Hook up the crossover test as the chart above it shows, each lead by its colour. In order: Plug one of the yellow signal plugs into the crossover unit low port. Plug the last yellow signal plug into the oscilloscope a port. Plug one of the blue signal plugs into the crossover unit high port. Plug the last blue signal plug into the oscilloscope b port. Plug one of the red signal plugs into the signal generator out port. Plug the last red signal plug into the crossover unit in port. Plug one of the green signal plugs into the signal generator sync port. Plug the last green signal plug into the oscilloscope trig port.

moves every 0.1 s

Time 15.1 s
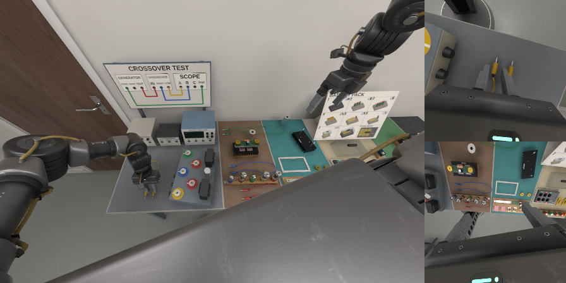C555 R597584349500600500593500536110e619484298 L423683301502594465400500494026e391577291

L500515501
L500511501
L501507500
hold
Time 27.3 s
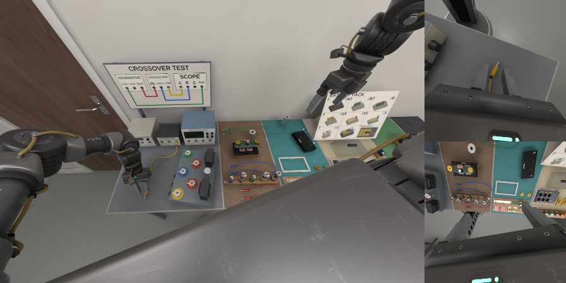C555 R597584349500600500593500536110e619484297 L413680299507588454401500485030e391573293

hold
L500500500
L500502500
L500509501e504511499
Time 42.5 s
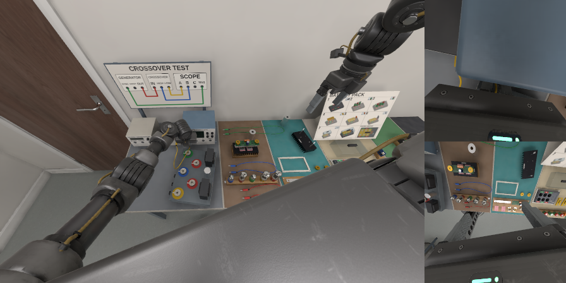C555 R597584349500600500593500536110e619484298 L462679372498596528600500505011e437604291

hold
hold
R495507501505497503460 L500502500499500500516
R489516501511494507460 L500501500
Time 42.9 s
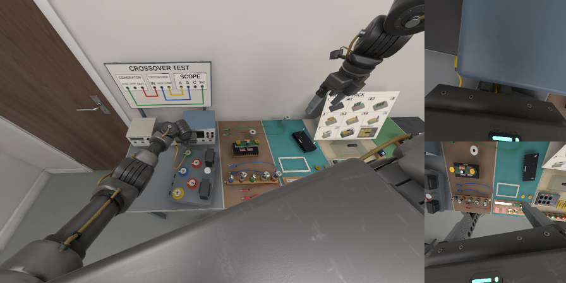C555 R596586349497600504592501538110e621485297 L463679372499596528600500505012e438604290

R482527499517490512460 L500492495
R477535498520486515460 L498480490501500500500
R473539496519485516460 L490471483506499499500e473526477
R471539496517484515460 L480468478511498499500e466533466
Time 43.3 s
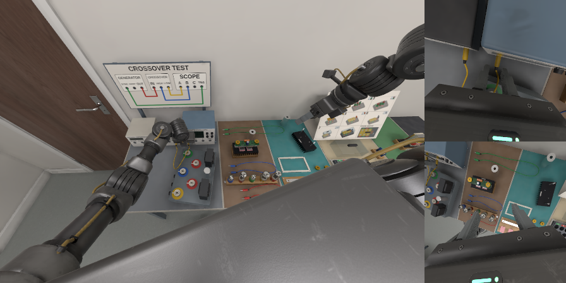C555 R586600348473592527582508556070e638504288 L460670367499594533600499505027e431610285

R467541495514483513460 L466474476516496499500e455537455
R464543495511481511460 L456485477521495498500
R462547494507480508469 L451496478523495498500
R462548494504480505500 L451501478523494499500
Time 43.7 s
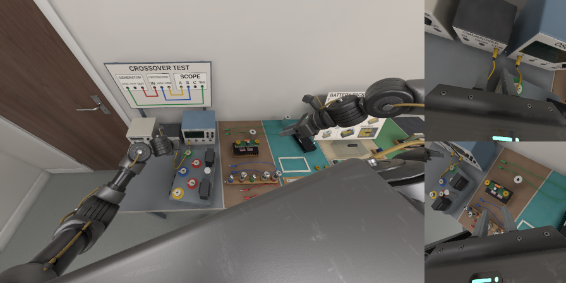C555 R572619346452583528562509578026e647526291 L443664358497581559599495512027e408622265

R462548494502480501500 L451502478521493500500
R462549493501480498500 L449501475519491500500
R461549493500481496500 L449496472514488500500e452484466
R461547493500481494500 L450491469510486501500
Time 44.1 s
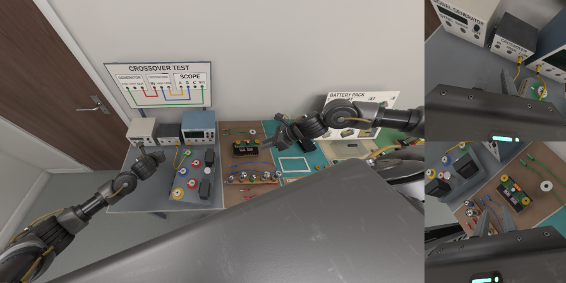C555 R555639343448584515538507592026e643556302 L422663347486565575597492525027e383617248

R460548494500481492500 L451485467506484501500
R460548494500482491500 L454483466503484500500
R460550494501483491500 L455478465500483499500e476484482
R463550494502484491500 L458475465498483499500e475480488
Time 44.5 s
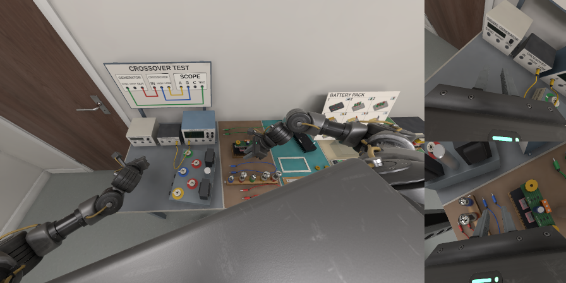C555 R539660340456590503513503599026e628586313 L404655333470563572588491546027e372611238

R469547495502485492500 L460472465496483499500e474475490
R476542496502489493500 L462472464495485499500e477477486
R484535497502493495500 L462469464495485499500e482483480
R491528497502496497500 L464469463494485498500e486489476
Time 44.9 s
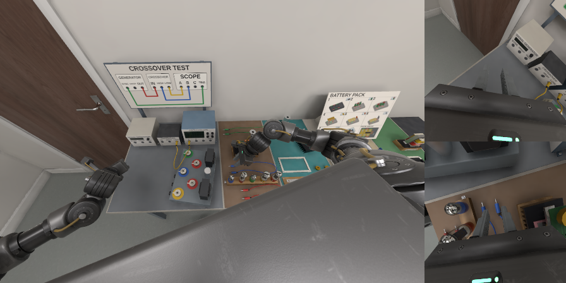C555 R530675339463593499499500600026e612600318 L391645319459568561578492562027e363603231

R498516499 L464467464494486498500e488489478
L464467464494487498500e487485481
R501501500 L465467465493487498500
L465466465493487498500
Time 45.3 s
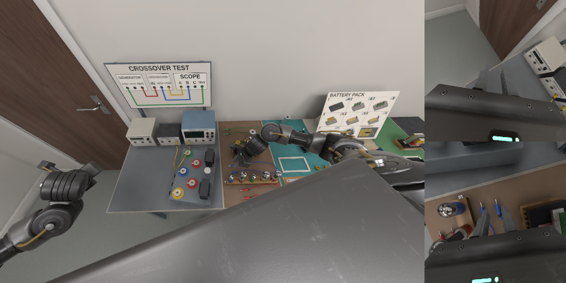C555 R530680339464593500498499600026e611603317 L375629302451575544563496577027e357597223

L468469468494489498500
R499499500 L472473471494491498500
L479478477495493499500
L484483483497494499500e489478497
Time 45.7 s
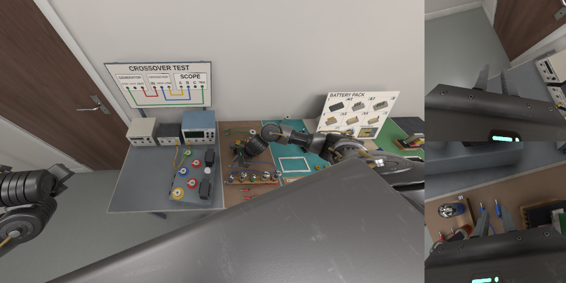C555 R529679339464593500498499600026e611603318 L365619291448579533554500584027e353590217

L491490491498496500500e490480501
R501500501
R500500501 L499499500
hold
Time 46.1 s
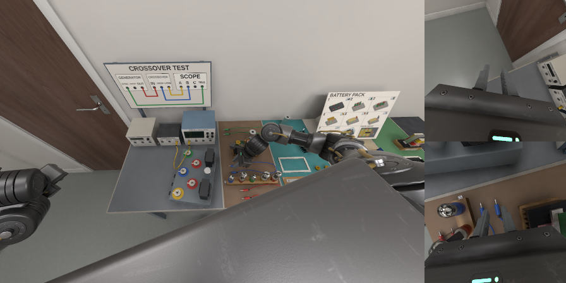C555 R529679339464593500498499600026e611603317 L363617290447579531551501586027e350585217

hold
R501507501
R501516503
R501520503 L500500500
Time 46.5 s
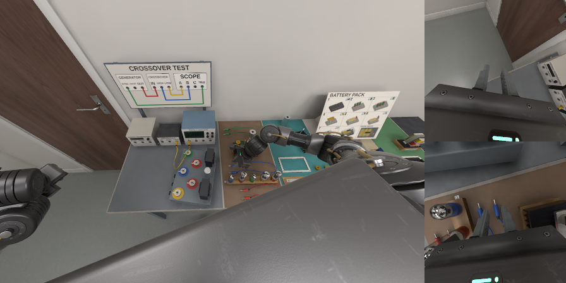C555 R530683340464593500498499600026e610604317 L363617290447579531551501586027e350585217

R501518503
R501513501
R500509500500500500474
hold
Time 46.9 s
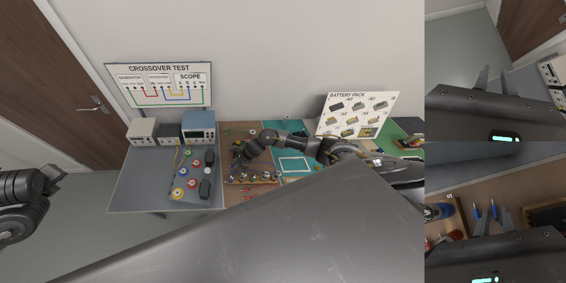C555 R530688340464593500498500600025e609606316 L363617290447579531551501586027e350584217

R500502501
R500502503
hold
hold
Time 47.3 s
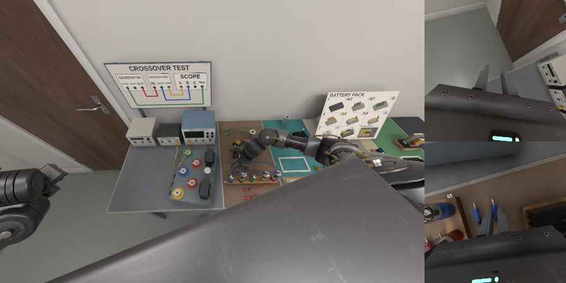C555 R530688340464593500498500600010e608606316 L363617290447579531551501586027e350585217

hold
R499488501
R498473502500502502500
R493453504500506506500
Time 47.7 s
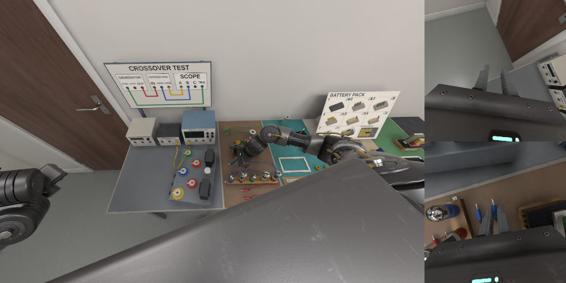C555 R529681340462593501500499600010e610604316 L363617290447579530551501586027e350584217

R489441504500509510500 L500500500
R481436506500512513500e516478505
R475438507499513514500
R467441510498514515500
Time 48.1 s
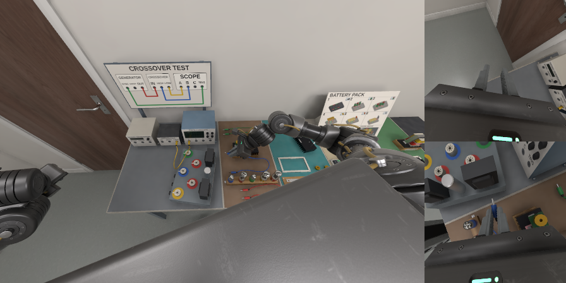C555 R520655343447585508518501598010e615596319 L363617290447579531551501586027e350585218

R462445511498513514500
R456449512498512512500
R452453512498510510500 L500500500
R448456512497508508500
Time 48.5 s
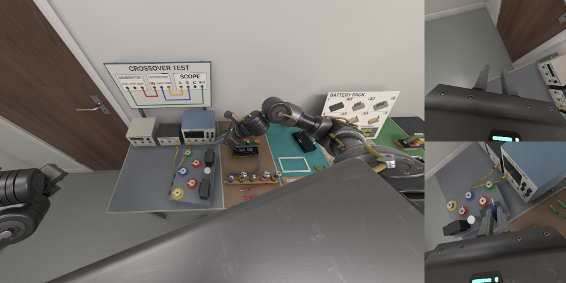C555 R502634348436575515533509594010e607595326 L363617290447579531551501586027e350585217

R446459512496507507500
R444462512496507506500
R442464512496507505500e445481534
R441466511495506504500e444476532
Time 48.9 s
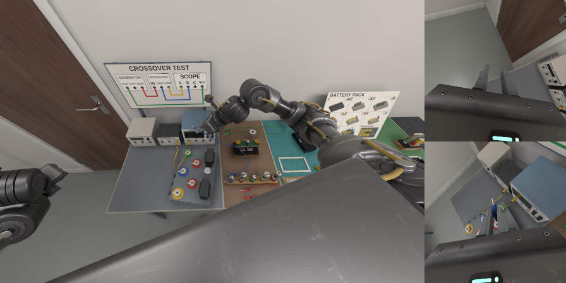C555 R478619353432571517541517590010e585592340 L363617290447579530551501586027e350585217

R441468512495507504500e443476526
R440471511496509504500e443474521 L500500499
R439475511497512503500e440475516
R441488510496517502500e434484507
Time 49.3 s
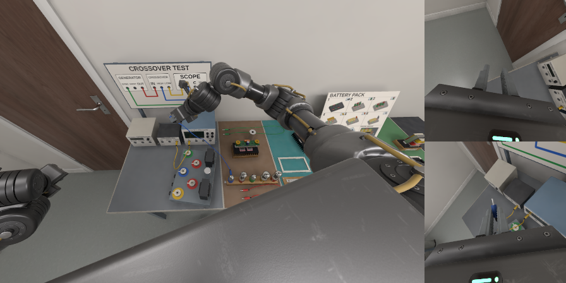C555 R456609357431569521550524583010e561581349 L363617290447579531551501586027e350585217

R447506508495523499500e432494498
R461528506493528496500e439503491
R477546504491529495500e450511485
R489558503489528495500
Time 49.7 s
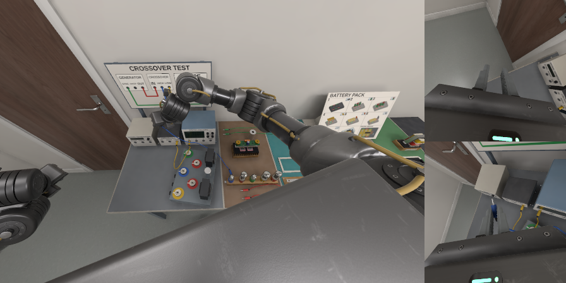C555 R439618360445575537577529557010e536581346 L363617290447579531551501586027e351585217

R497562503488526495500
R501565503487524496500
R502566504487522497500
R503561505489518498500
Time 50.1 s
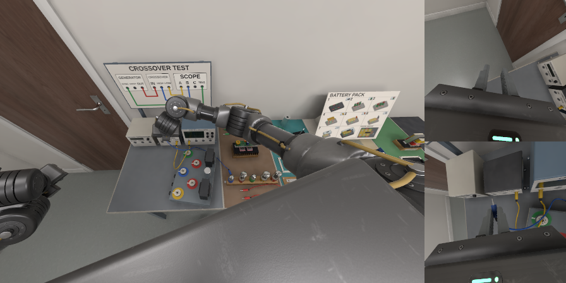C555 R437646361465586538594531518010e525591338 L363617290447579531551501586027e350585217

R503552507491514499500
R504540508494509500500
R503528508497505500500
R503516505
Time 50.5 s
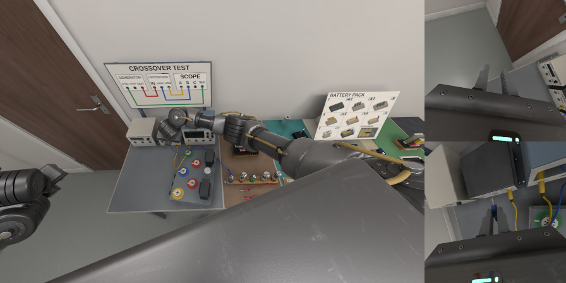C555 R438661365470589535595531504010e523596333 L363617290447579531551501586027e350585217

hold
hold
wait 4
R501500500
hold
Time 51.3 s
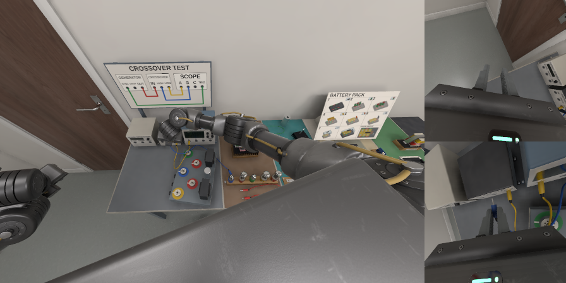C555 R438661365470588535595531505010e523596333 L363617290447579531551501586027e350585217

hold
hold
R498508500497499500500
R496516500495498500500
R493523502493498500500
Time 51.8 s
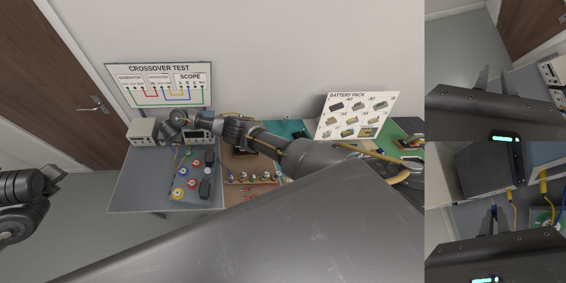C555 R437665365469590532595531505010e521596332 L363617290447579531551501586027e350585217

R491526503493498500500
R491526504
R492523504
R495517504
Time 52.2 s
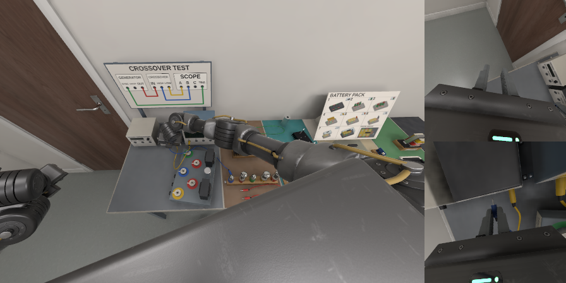C555 R434675367469592525595531505010e513596327 L363617290447579531551501586027e351585217

R497510503
R499505503501500500500
R499502502502500500500
R499501503503501500500
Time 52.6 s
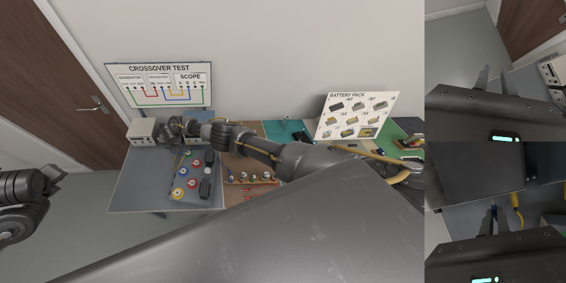C555 R433678368469591527595531505010e510596326 L363617290447579531551501586027e350585217

R500501504504502500500
R500501506505502500500
R500500506504501500500
R501501506503501500500
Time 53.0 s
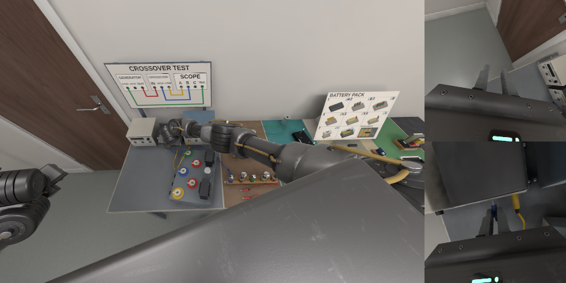C554 R432678370469589533595531505010e511597326 L363617290447579531551501586027e350585218

L500500502
hold
R502501503
R502501504
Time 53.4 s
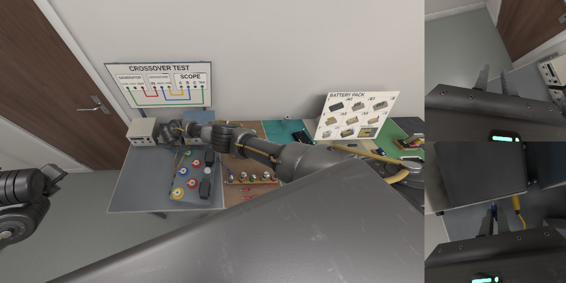C554 R432678370469589534595531505010e511597325 L363617290447579531551501586027e350585218

R502501508500501500500
R502500512
R501500515
R501501517
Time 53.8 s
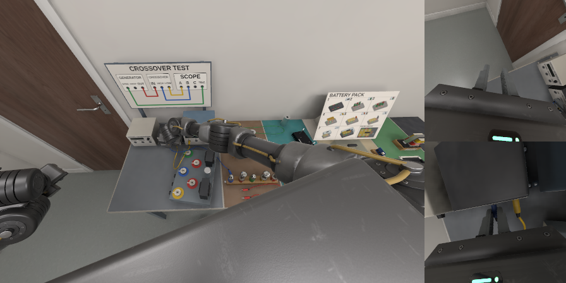C554 R432678372469590532595531505010e509596325 L363617290447579531551501586027e350585218

R501501517503502500500
R501502514505502500500
R501502514505502501500
hold
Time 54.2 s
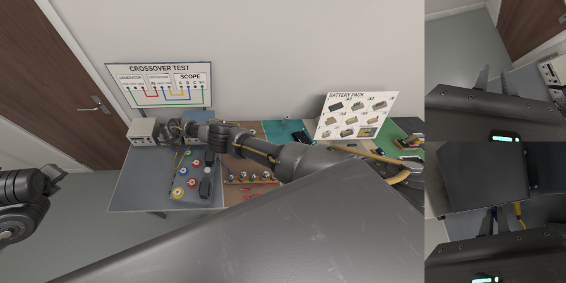C554 R432679374469589534595531505010e508595325 L363617290447579531551501586027e350585219

hold
hold
R502501509501501500500
R502500505500501500500
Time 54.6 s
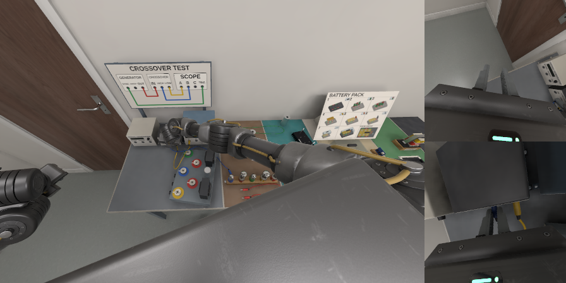C554 R432678373469589534595531505010e509596325 L363617290447579531551501586027e351585218

R502500502500501500500e503498504
R502500499500500500500e503499503
R502500499
hold
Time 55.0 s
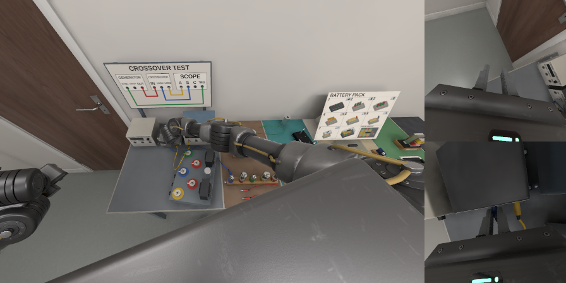C555 R432678372469589534595531505010e510595325 L363617290447579530551501586027e351585217

hold
R502500499500501500516
hold
hold
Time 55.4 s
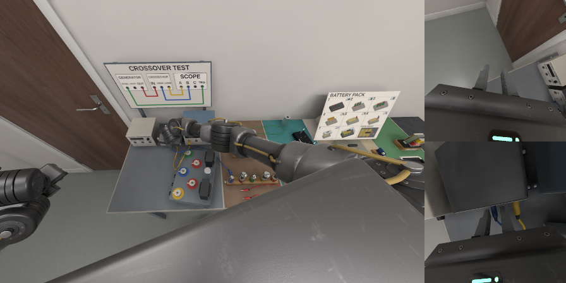C555 R433678372469589534595531505026e510596325 L363617290447579531551501586027e350584217

hold
R501494497500498499500 L500500499
R503483492500496499500
R511472487502489499500
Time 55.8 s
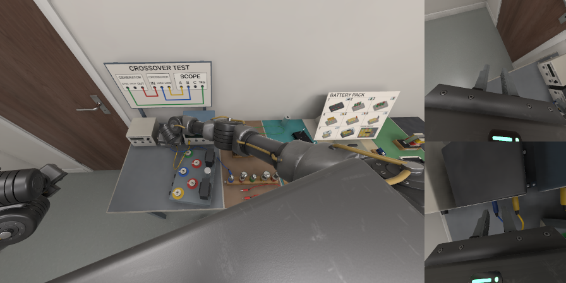C555 R434674369469589533595530509026e514596328 L363617290448579531551501586027e351584217

R522466483504479499500
R531468482506471499500e555495529
R535473483506467499500
R535480484506465499500
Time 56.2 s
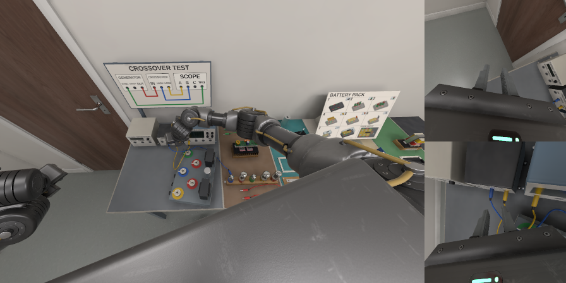C555 R445661362458587526583526548026e534595339 L363617290447579531551501586027e350584217

R534483486506465499500
R534485486506464500500
R535488486505464501500 L500500500
R536489487505464502500e542483510
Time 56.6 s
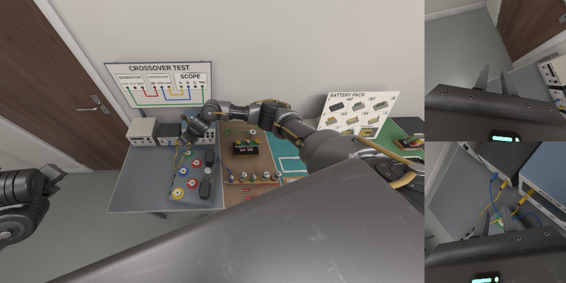C555 R460656357448585509549521585026e555590345 L363617290447579531551501586027e350584217

R537488487505464502500
R537489487504464502500
R536489486504464502500 L500500500
R535490485503464502500
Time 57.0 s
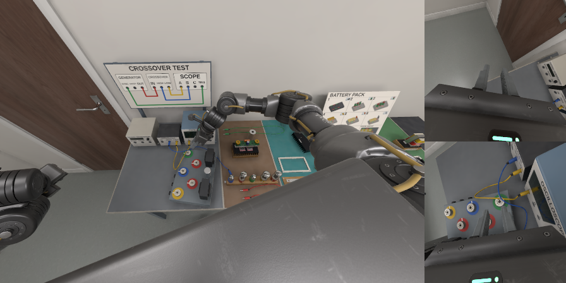C555 R475651351446584488501515599026e569583347 L363617290447579531551501586027e350585217

R536490485503464502500
R536492485503464502500
R536493484503464502500
R536496484503464501500
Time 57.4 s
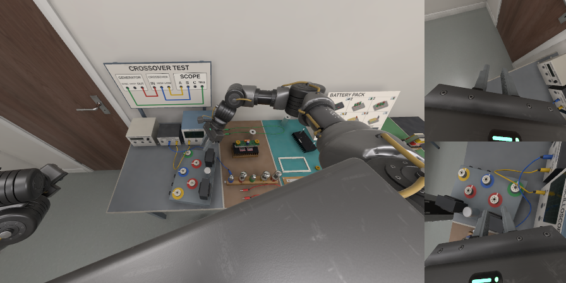C555 R489648345456583466452510587026e576576349 L363617290447579531551501586027e350585217

R534499484504464500500
R533504484505464499500e492481507
R531508485505464499500
R530513486505464499500
